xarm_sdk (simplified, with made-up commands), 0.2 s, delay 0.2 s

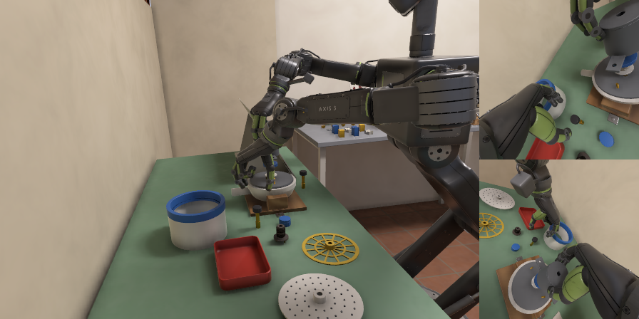R 485 69 209, 0 1 -100, 72 69 0, 48, tips 15 15 124, 24 78 126, 6 79 126, -10 42 56, -22 42 51. L 532 245 130, 1 0 -100, -90 43 -1, 55, tips 15 -12 125, 24 -82 126, 6 -82 125, -10 -40 66, -21 -39 60. Base. Camera 519 1033 457, 6 -95 -31, -100 -4 -7
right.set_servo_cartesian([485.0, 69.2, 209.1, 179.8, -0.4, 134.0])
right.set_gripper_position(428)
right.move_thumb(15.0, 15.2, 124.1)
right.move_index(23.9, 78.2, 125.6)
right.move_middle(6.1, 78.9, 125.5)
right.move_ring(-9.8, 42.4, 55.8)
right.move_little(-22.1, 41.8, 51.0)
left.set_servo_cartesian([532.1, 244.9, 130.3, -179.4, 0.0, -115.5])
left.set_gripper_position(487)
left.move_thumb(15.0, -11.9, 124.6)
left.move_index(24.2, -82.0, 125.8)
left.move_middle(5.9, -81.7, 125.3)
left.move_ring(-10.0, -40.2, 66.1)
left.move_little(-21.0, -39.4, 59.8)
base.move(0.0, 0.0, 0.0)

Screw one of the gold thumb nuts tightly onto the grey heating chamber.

right.set_servo_cartesian([483.4, 68.6, 198.1, 179.9, 0.1, 134.0])
right.set_gripper_position(299)
right.move_thumb(17.1, 38.4, 120.1)
right.move_index(23.4, 68.3, 124.8)
right.move_middle(6.2, 67.0, 123.3)
right.move_ring(-10.0, 41.9, 56.1)
right.move_little(-21.7, 41.8, 51.0)
left.set_servo_cartesian([532.2, 245.1, 130.2, -179.4, 0.0, -115.5])
left.set_gripper_position(484)
left.move_thumb(14.8, -11.8, 124.7)
left.move_index(24.1, -82.3, 125.8)
left.move_middle(5.8, -81.7, 125.3)
left.move_ring(-10.0, -40.3, 66.0)
left.move_little(-21.6, -39.3, 59.1)
base.move(-0.1, 0.0, 0.0)
